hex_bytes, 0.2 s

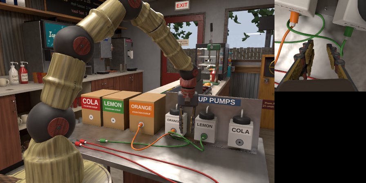R 237 354 944, 3 99 10, 98 -1 -20, 33. Base. Camera 1264, 0 18 98, 100 1 0

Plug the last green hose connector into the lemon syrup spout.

8175AF8208518465A7C0C800800800
